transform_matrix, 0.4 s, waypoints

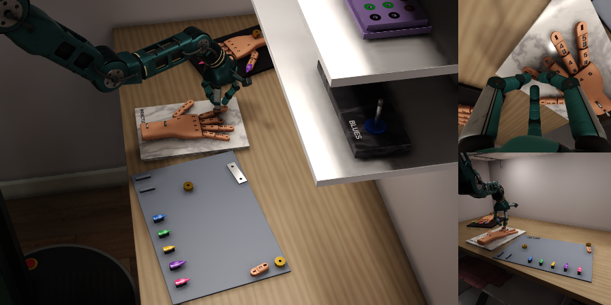R 559 232 60, -2 0 -100, -97 -24 2, 16, tips 0 -16 152, 14 8 152, -15 8 152. Base. Camera 336 -1238 1389, 12 69 -72, 99 -16 0
matrix: 0.238 -0.971 -0.025 0.559 -0.971 -0.238 0.002 0.232 -0.007 0.024 -1.000 0.060; gripper: 0.016; thumb: 0.000 -0.016 0.152; index: 0.014 0.008 0.152; middle: -0.015 0.008 0.152
base: 0.000 0.000 0.000

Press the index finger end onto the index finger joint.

matrix: 0.254 -0.967 -0.003 0.553 -0.967 -0.254 -0.002 0.230 0.001 0.004 -1.000 0.060; gripper: 0.004; thumb: 0.000 -0.010 0.152; index: 0.007 0.004 0.152; middle: -0.009 0.005 0.152
